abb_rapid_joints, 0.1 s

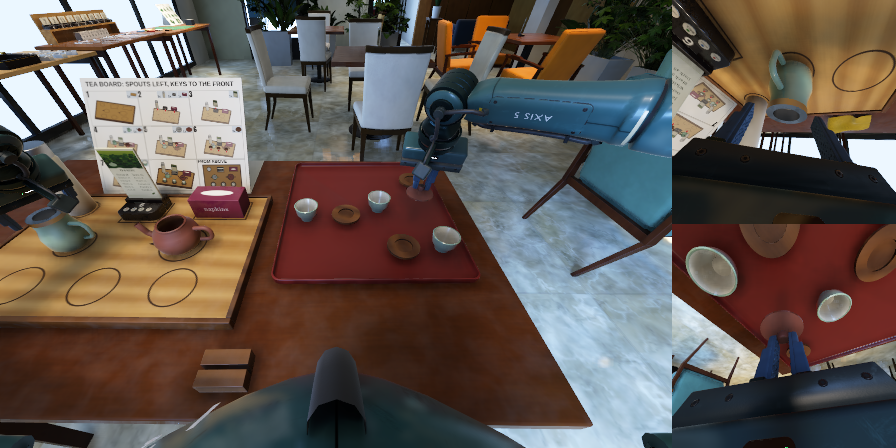R joints 106 34 -106 87 -95 77 -111, 583 -192 867, 32 -10 -94, 27 96 0, 15. L joints 104 79 -102 96 -121 82 -103, 482 567 869, 30 49 -82, -85 52 0, 80. Torso joints 245. Base. Head 0 43. Camera 113 1 1178, 73 0 -68, 0 -100 0
T_ROB_R: MoveAbsJ [106.2,34.4,-106.2,86.9,-94.9,76.5,-111.1], vmax, fine, tool0;
T_ROB_R: g_MoveTo 14.6;
T_ROB_L: MoveAbsJ [103.6,79.2,-102.0,95.7,-121.3,82.3,-103.2], vmax, fine, tool0;
T_ROB_L: g_MoveTo 80.2;
Set_torso [244.7];
Set_base [0.0,0.0,0.0];
Set_head [0.1,42.9];

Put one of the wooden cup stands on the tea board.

T_ROB_R: MoveAbsJ [106.2,34.3,-106.2,86.8,-94.8,76.6,-111.1], vmax, fine, tool0;
T_ROB_R: g_MoveTo 9.3;
T_ROB_L: MoveAbsJ [108.7,78.1,-104.0,101.6,-118.6,85.3,-103.5], vmax, fine, tool0;
T_ROB_L: g_MoveTo 83.2;
Set_base [-0.1,-0.1,0.0];
Set_head [-0.1,42.8];
